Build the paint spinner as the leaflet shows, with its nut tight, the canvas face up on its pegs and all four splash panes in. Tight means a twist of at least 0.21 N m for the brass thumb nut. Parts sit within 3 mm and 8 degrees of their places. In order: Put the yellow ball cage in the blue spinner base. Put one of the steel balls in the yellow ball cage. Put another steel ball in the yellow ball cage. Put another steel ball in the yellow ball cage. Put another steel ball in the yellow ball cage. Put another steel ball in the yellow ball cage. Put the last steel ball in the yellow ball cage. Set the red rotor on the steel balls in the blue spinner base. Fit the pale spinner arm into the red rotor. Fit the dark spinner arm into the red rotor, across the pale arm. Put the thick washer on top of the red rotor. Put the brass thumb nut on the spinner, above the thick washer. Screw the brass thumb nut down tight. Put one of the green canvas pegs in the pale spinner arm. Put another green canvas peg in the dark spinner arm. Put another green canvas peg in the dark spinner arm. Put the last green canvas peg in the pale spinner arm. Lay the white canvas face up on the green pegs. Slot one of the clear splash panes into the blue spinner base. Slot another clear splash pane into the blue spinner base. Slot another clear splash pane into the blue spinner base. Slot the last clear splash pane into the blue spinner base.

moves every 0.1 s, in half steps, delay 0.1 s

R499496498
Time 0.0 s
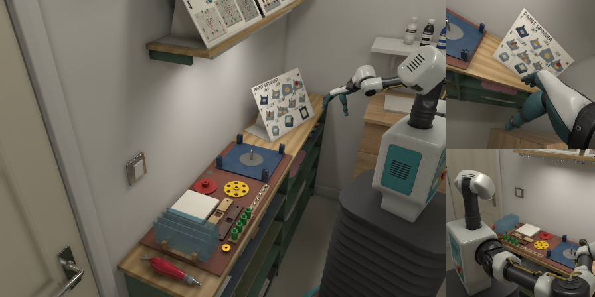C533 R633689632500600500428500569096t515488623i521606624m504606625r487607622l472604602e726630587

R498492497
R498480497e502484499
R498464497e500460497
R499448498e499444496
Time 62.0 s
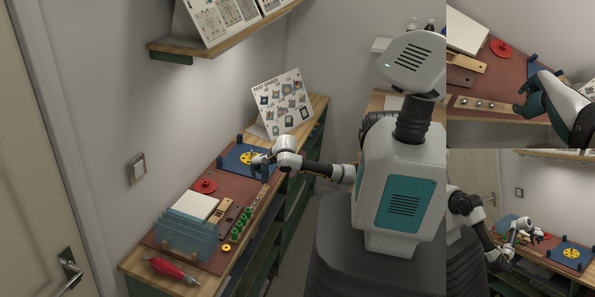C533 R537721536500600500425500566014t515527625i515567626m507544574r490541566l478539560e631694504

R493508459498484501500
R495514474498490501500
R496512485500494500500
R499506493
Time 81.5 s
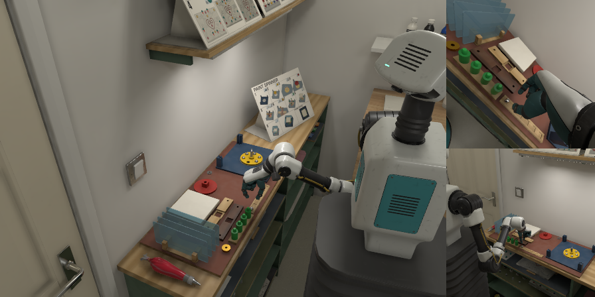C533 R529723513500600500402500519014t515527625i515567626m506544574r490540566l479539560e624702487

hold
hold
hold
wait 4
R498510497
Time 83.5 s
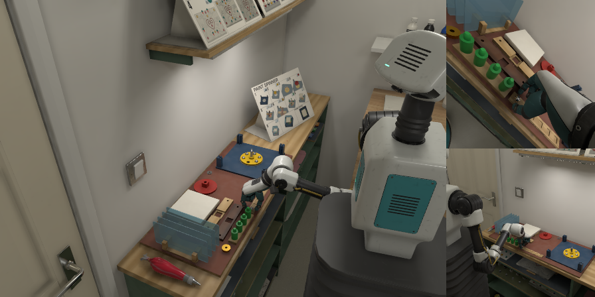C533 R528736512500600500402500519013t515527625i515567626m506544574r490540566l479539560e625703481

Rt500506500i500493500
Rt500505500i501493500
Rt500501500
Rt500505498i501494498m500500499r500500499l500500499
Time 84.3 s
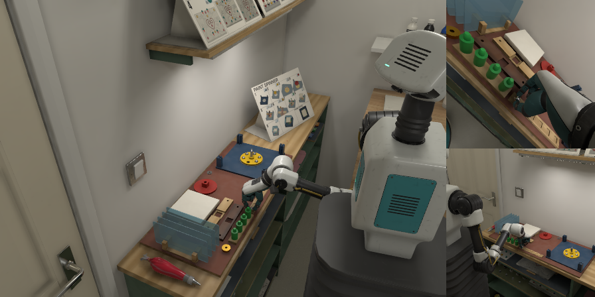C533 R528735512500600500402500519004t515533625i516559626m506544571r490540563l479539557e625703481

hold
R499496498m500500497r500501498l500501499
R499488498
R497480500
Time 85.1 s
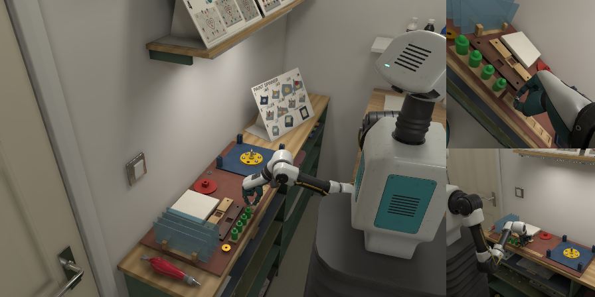C533 R528731516500600500402500517004t515533625i516559626m506544567r490541560l479540555e625702487

R500496574500490500500
R499494582500488500500
R501494591500486500500
R500492600500484500500
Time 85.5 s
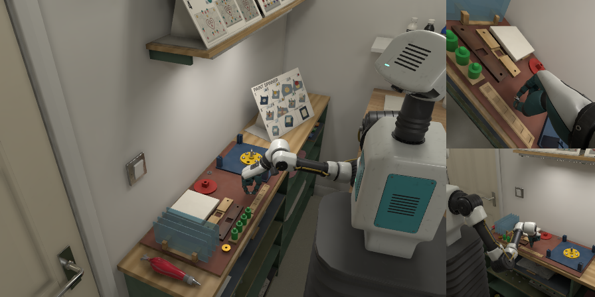C533 R528730533501600500400501509004t515533625i516559627m506544567r490541560l479540555e629693508

R501492604500484500500
R499492602501486502500
R500492597501486502500
R501492591500486500500
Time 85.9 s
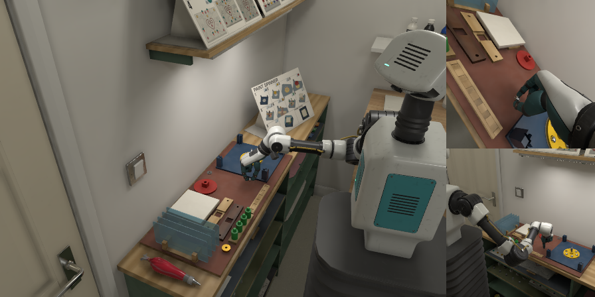C533 R528730555500600500400500498004t515533625i516559627m506544567r490541560l479540555e627679525

R500492584500488500500
R501494578501490502500t501507498i501491497
R502494570501490502500
R501494566500490500500
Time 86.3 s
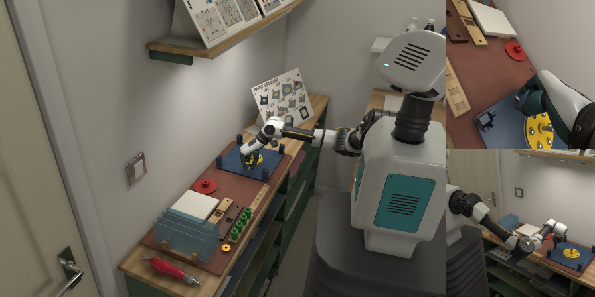C533 R529729573500600500401500489004t515533625i516559626m506544567r490541560l479540555e619674532

R500494558500490500500
R500494551502492499500
R502494544502494499500
R501496537502494499500
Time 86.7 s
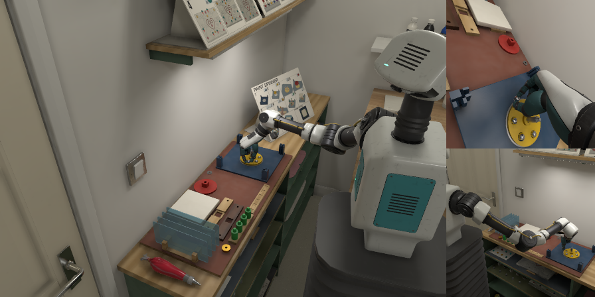C533 R528728585500600499402500482004t515532625i516558626m506544567r490541560l479540555e607671533

R501506524
R501512512500498500500
R502514503
R500510497
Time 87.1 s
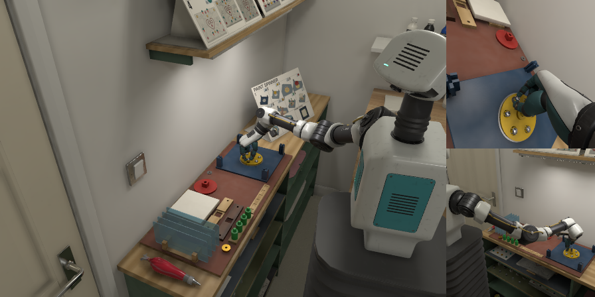C533 R529731591500600499402500480004t515532625i516558626m506544567r490541560l479540555e597668534

R502504496503500500500
Ri501494498
hold
hold
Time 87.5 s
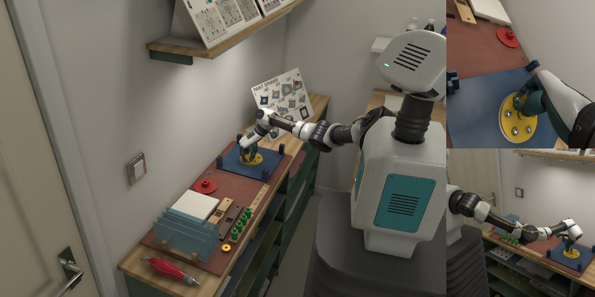C533 R528732591500600500402500480004t515532625i516558626m506544567r490541560l479540555e595668533

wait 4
Rt500504499i500497499
Rt500499500i500499500
Rt500498500i500502500
Rt500496500i499505500
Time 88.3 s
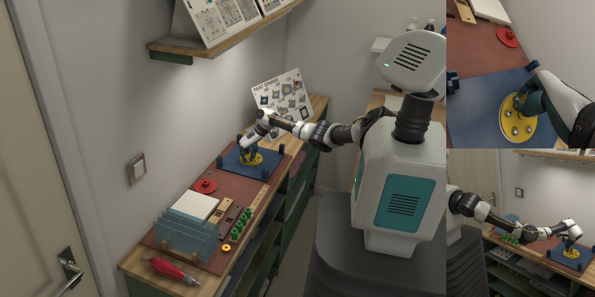C533 R528732591500600500402500480006t515531625i516558626m506544567r490541560l479540555e595668533

Rt500494500i499509500m500500502r500500502l500500501
Rt500494500i499510500m500499503l500500502
Rm500500505r500500503
Rt500497499m500499504l500500502
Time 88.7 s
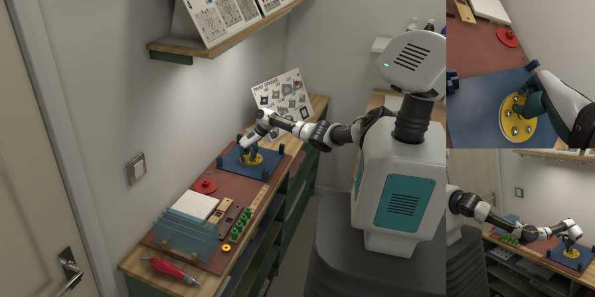C533 R528732591500600500402500480014t515526625i515567626m506543570r490541562l479540556e595668533

R502494496i500499500m500500502r500500502
R502484496i500497500m500500502r500500502l500500502
R502474496t500501501
R502470496t500503501r500500502
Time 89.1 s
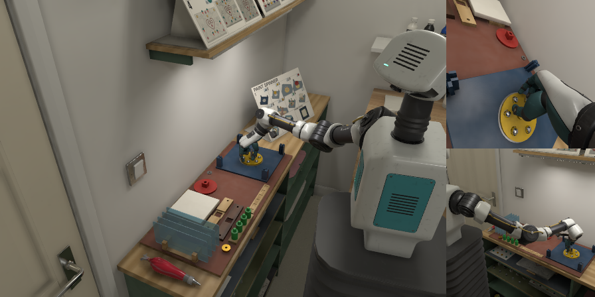C533 R528731591500600500402500480017t515524624i515568626m506543573r490541565l478540558e596668534

R502474496l500499501
R502484496t500502500
hold
hold
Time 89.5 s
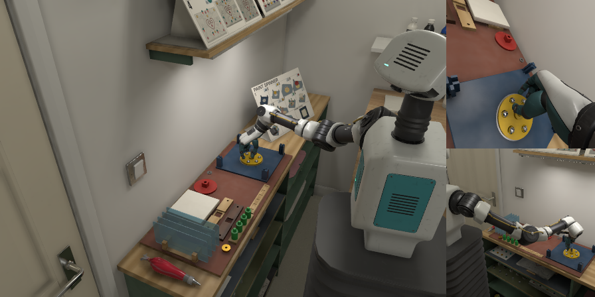C533 R528727591500600500402500480013t515527625i515567626m506543574r491541566l478539560e598667534

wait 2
R502494496
R503492495
hold
R505496496
hold
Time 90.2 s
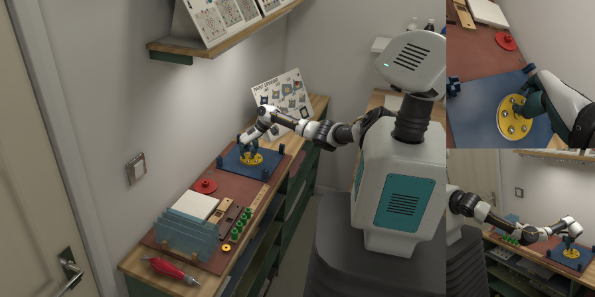C533 R529727590500600500402500480013t515527625i515567626m506543574r491541566l478539560e599667535

R502496496
Ri500501500m500500501
Rt499492502i500510502m499502508
Rt499479502i501523502m498511532
Rt500468499i504530499m499539546
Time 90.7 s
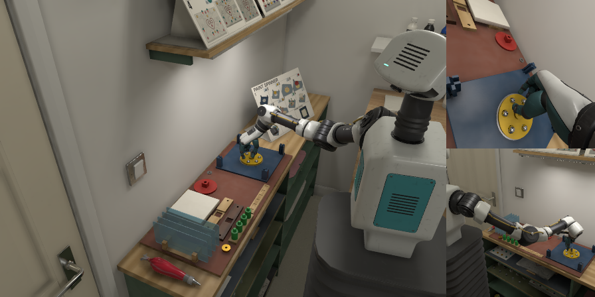C533 R529727590500600500402500480017t515525625i515570627m506543577r491541566l478539560e600667535

Rt501470497i506526497m500553539
Ri506516496m502542517
Ri505507498m502525502
Rm501513499
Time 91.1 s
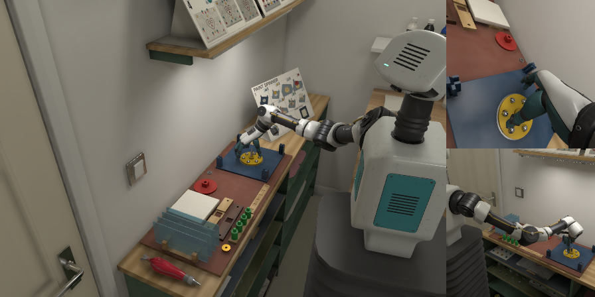C533 R529727590500600500402500480094t515489623i521604625m506593626r491541566l478539560e600667535

hold
hold
hold
hold
hold
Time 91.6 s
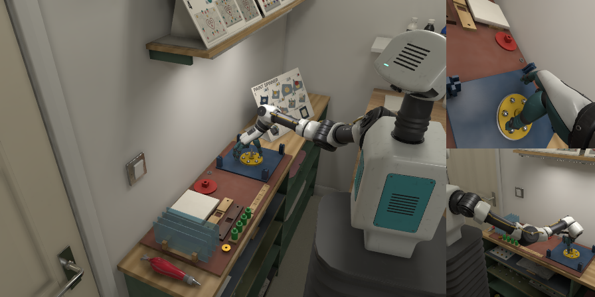C533 R529727590500600500402500480096t515488623i524606624m507606626r491541566l478539560e599667535

R499480496t500513502i500490502m500493500
R495466491500502500500t500518502i500483502m500488500
R480460478500508500500i500486501m500489500
R465468462500516500500t500511500i500490500m500489500
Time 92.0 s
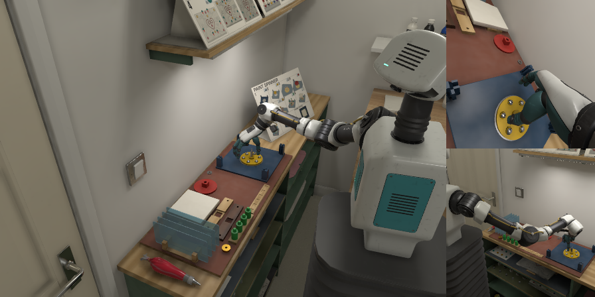C533 R528723590500600500402500481078t516502625i524592626m506597626r491541566l478539560e601667535

R444478445500522500500t499512500i500490500m500488500
R431492435500528500500t500513500i500490500m500488500
R421500430500530500500t500510500i500490500m500488500
R420500428500532500500t500502500i500495500m500489500
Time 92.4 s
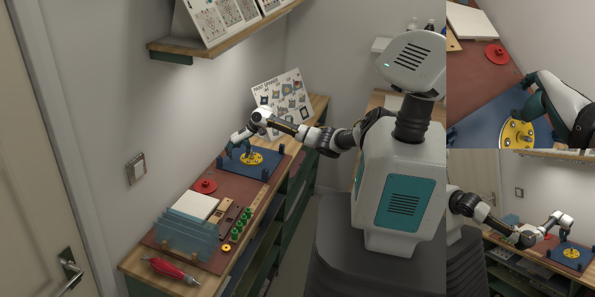C533 R516720578500600500400500498050t515516625i524580626m506582626r491541566l478539560e601673531

R420500428500532500500t500502500i500495500m500494500
R425500431500532500500t500501499i500497499m500499499
R428500435501530502500t500505499i500495499m500499499r500500498l501500498
R436500441503526500500t500501500i500498500m500498500r500499500l501500500
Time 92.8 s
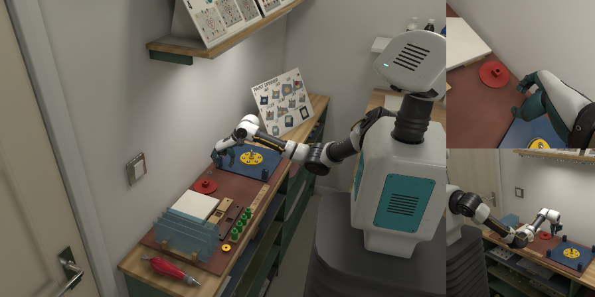C533 R499721564500600499402500521040t515520624i524573625m506575625r491541566l478539559e590683518

R442500446502522499500t500503500i500498500m500497500r500500498l500500499
R451500454500520500500t500499500i500502500m500500501r499500501l500500501
R459498461500518500500m500501500
R467498465500514500500r500500501
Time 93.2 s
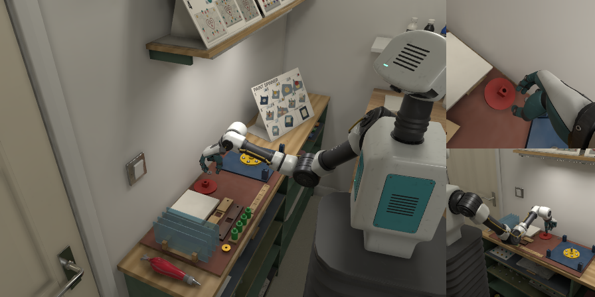C533 R487722554500600499407501537036t515521624i524572625m506573625r490540565l479539559e578686505

R475498474503510500500
R482500481503506500500
R491498489500504500500
hold
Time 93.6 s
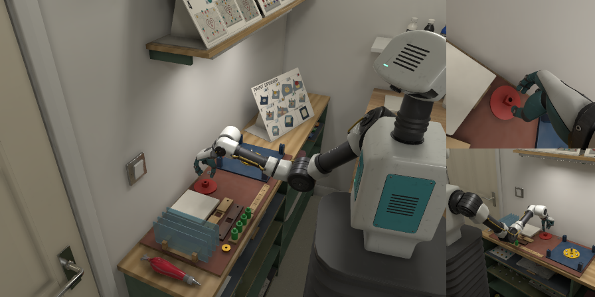C533 R482722549500600500410500543038t515520624i524574625m506574625r490540566l479539559e572686499

hold
hold
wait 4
R502498499
hold
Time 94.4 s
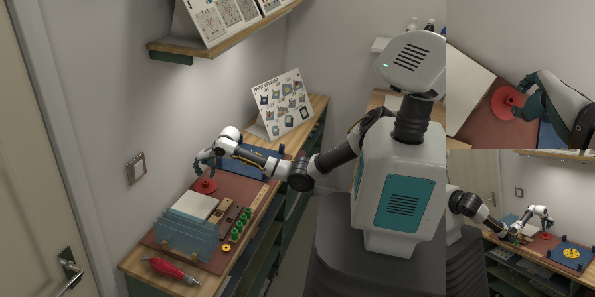C533 R482722549500600500410501544038t515520624i524574625m506574625r490540566l479539559e572686499

hold
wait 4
R500508497501500502500
R498522497
R499532496
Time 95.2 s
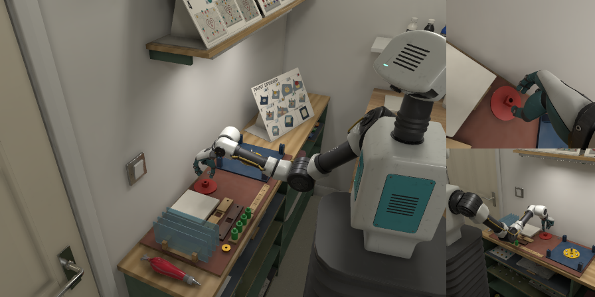C533 R482723549500600500410500544038t515520624i524574625m506574625r490540566l479539559e572686499

R499530496
R500526497
R500522497
R500516497
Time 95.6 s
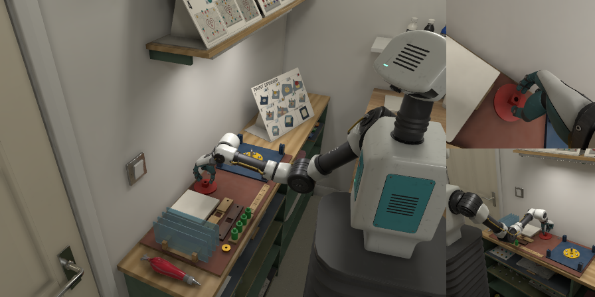C533 R481730549500600500410500544038t515520624i524574625m506574625r490540566l479539559e572686498

R502512496
hold
hold
hold
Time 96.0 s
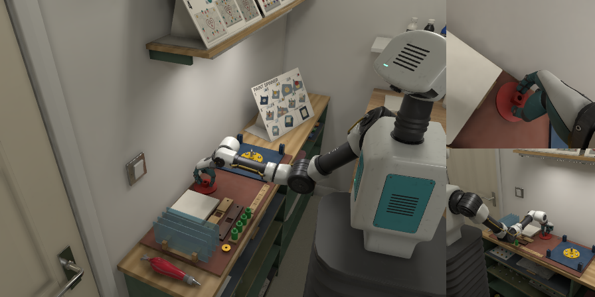C533 R481734549500600500410500544038t515520624i524574625m506574625r490540566l479539559e572687497

Rt500504500i500496500m500495500
hold
Rt500504500i500496500m500495500
Rt500503500i500496500m500495500
Rt500503500i500496500m500495500
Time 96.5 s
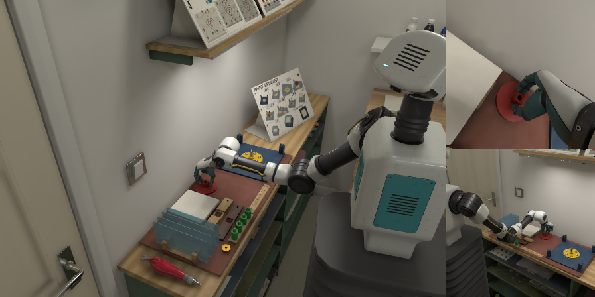C533 R481734549500600500410500544030t515524624i524570625m506569625r490540566l479539559e572687497

Rt500503500i500496500m500495500
Rt500503500i500496500m499500500
Rt500504500i500495500m500501500
Rt500499500i499500500m500499500
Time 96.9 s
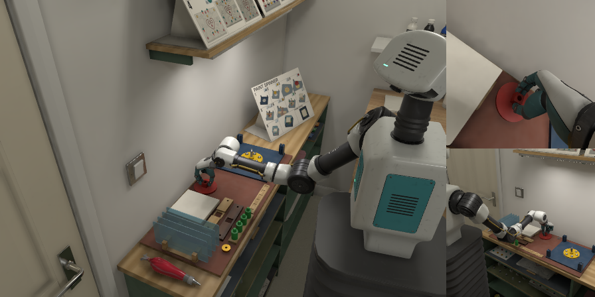C533 R481733549500600500410500544023t515528624i524565625m506565626r490540566l479539559e572687497

Rt500505499i499497499m500495499r500500499l500500499
Rt501512497i499494498m500492497r500500497l500500497
Rt501517495i499492497m500491496l501500497
Rr500500497
Ri499492498m499491497r500500497l501501498
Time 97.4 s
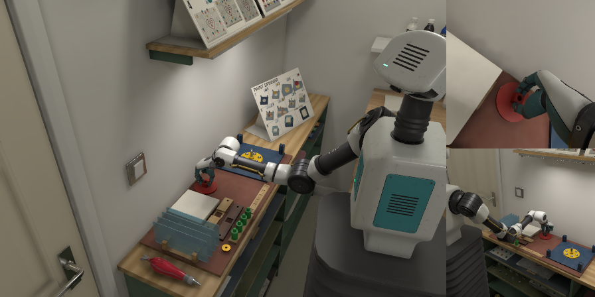C533 R481734549500600500410500544020t515529624i523564625m507564625r490540563l479539557e572687497

Rr500500497l500500498
Rr500500497l500500498
R502496499r500500497l500500498
R502492499
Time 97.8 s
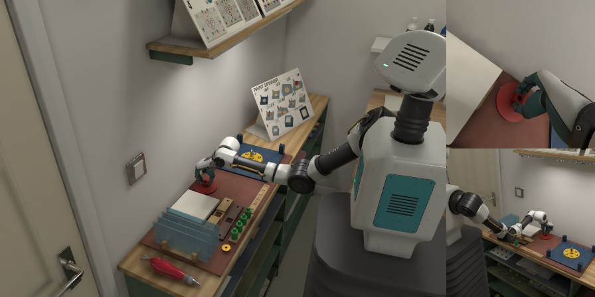C533 R481734549500600500410500544019t515529624i523564625m506563625r490540560l479539554e572687497

R502482499r500501498l500501498
R502468499
R502456499
R508446504r499501499l500501499
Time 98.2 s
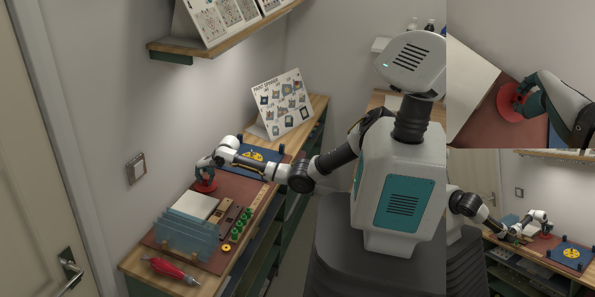C533 R481731549500600500410500544019t515529624i523563625m506563625r491541558l479540552e572687497

R518440514
R532444528
R549456543r500501499
R563470554
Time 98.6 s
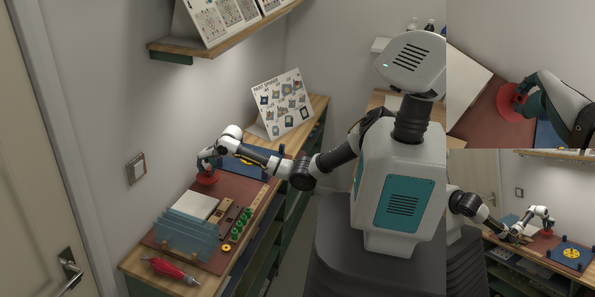C533 R485720552500600500410500544019t515529624i523563625m506563625r490542557l478541551e574686502

R574480564
R575482569
R577482572
R577482569
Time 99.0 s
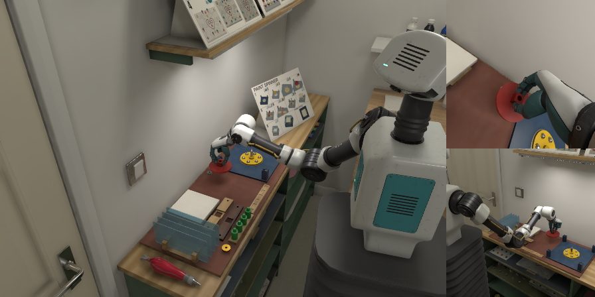C533 R499716566500600500410500544019t515529624i523563625m506563625r490542556l478541551e587685514

R577484569
R574484564
R568484561
R562484556
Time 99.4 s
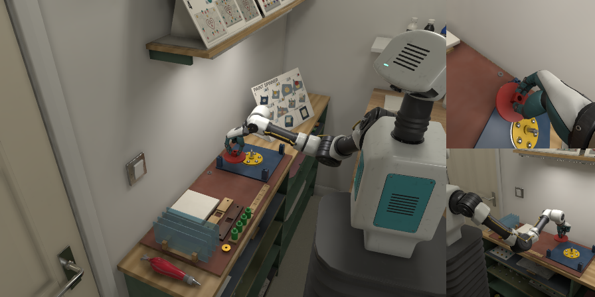C533 R515714581500600500410500544019t515529624i523563625m506563625r490542556l478541551e603678527

R558486551
R549488543
R544488537
R538490531
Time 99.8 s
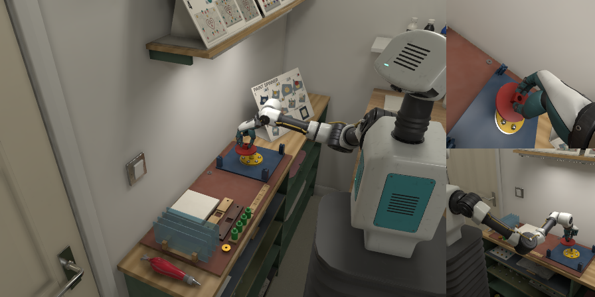C533 R526712592500600500410500544019t515529624i523563625m506563625r490542556l478541551e614669535

R531496526
R521504517
R511510507
R503508498
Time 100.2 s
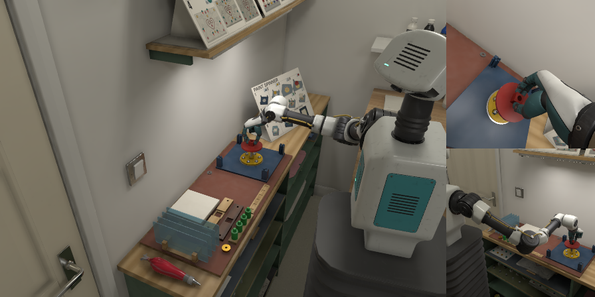C533 R533712598500600500410500544019t515529624i523563625m506563625r490542556l478541551e618665538

R499502496
hold
hold
hold
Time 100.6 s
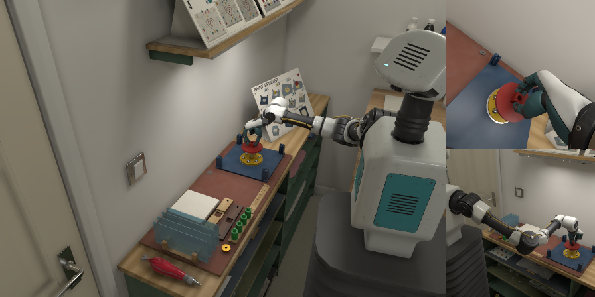C533 R533714599500600500410500544019t515529624i523563625m506563625r490542556l478541551e618665537

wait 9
R500498497501498502500
R500500497501496502500
R500502497500496503500
R500502497
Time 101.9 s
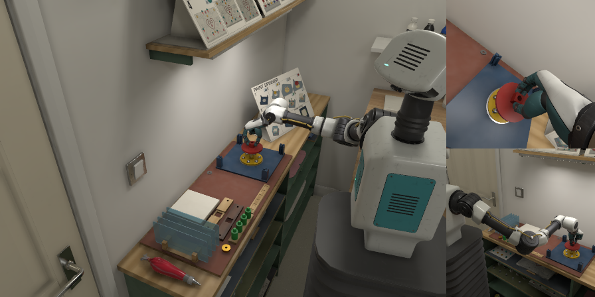C533 R533715599499600500409499542019t515529624i523563625m506563625r490542556l478541551e618666537

R500504497
R500506497
R500506497
R502508496
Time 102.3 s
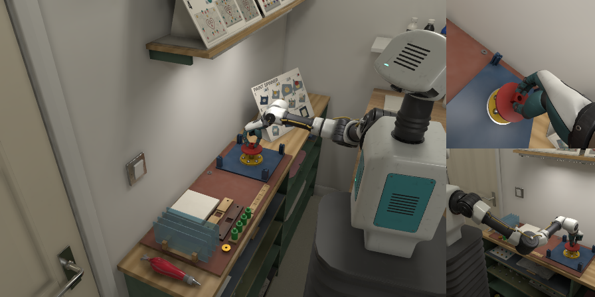C533 R533717599498600500409498542019t515529624i523563625m506563625r490542556l478541551e617666537

R502506496
R500506497
R500506497
R500506497
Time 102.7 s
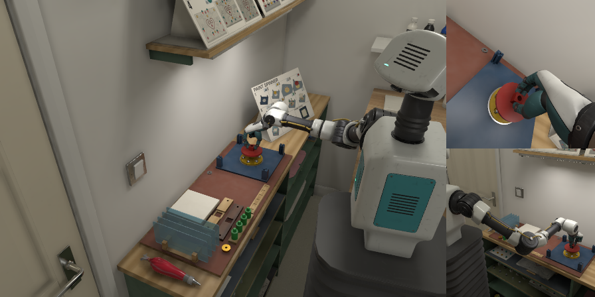C533 R533719599498600500409498542019t515529624i523563625m506563625r490542556l478541551e617668536

R502508496
R500508497
R500508497
R500506497
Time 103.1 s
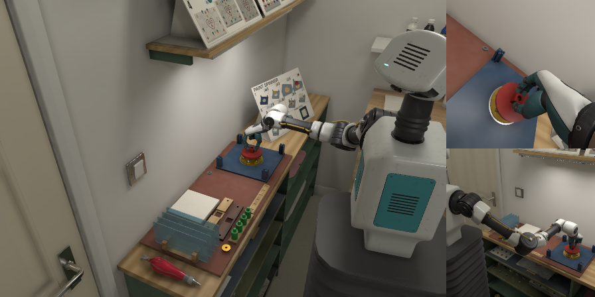C533 R533722599498600500409498542019t515529624i523563625m506563625r490542556l478541551e616669535

R502506496
R502506496
R500506497
R500506497
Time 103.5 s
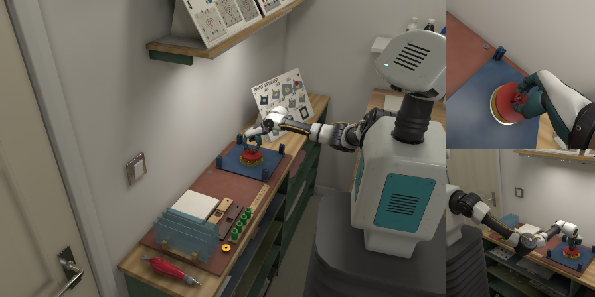C533 R533724599498600500409498542019t515529624i523564625m506563625r490542556l478541551e615670534

R500506497
R500504497
hold
hold
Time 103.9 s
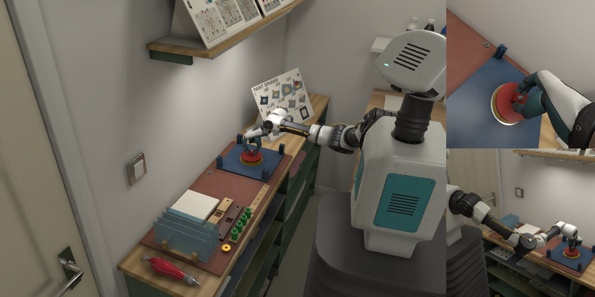C533 R533726599498600500409498542019t515529624i523563625m506563625r490542556l478541551e614671534

hold
Rt500508498i499496499m500496498
Rt499500500i500499500m500499500
Rt500498500i500502500m500502500
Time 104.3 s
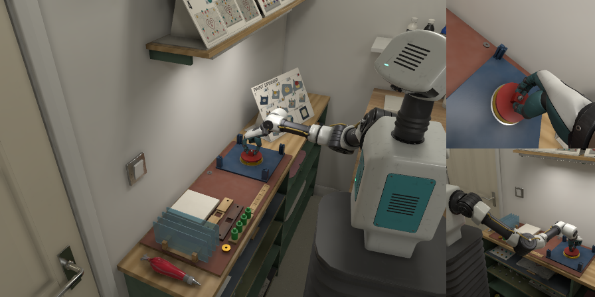C533 R533726599498600500409498542020t515529624i523564625m506564625r490542556l478541551e614671534

Rt500496500i500504500m500504500
Rt500495500i500506500m500507500r500499502l500499501
Rt500497500m500505500r500497503l501497503
Rr500499506l501498505
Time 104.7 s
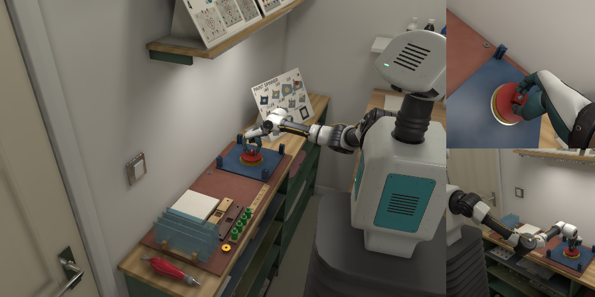C533 R533726599498600500409498542031t515524624i523569626m506569626r490542557l478541552e614671534

Rr500499504
R500490497r500500503l500500502
R500478497r500500502l500500502
R502466496r500500502
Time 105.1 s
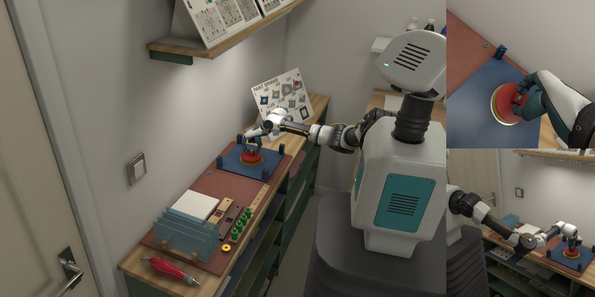C533 R533725599498600500409498542032t515523624i523570626m506571626r490540562l479539556e614671534

R502460496r500500502l500500502
R500466497r500500502
R500480497r500500502l500500502
hold
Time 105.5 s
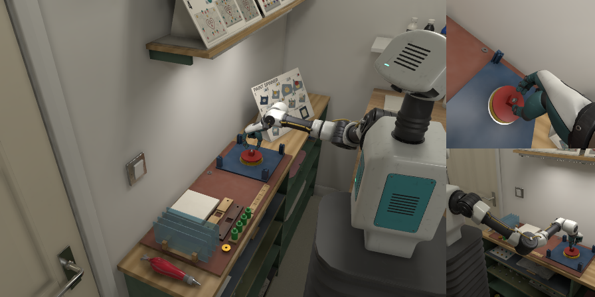C533 R533719599498600500409498542032t515523624i523570626m506571626r490540565l478539559e616668536

hold
hold
Rt515505501i501510501m500505501r500500501
Rt540525492i503535497m501526504r499500517l500500504
Rt550545477i503559482m500550499r496527548l497508530
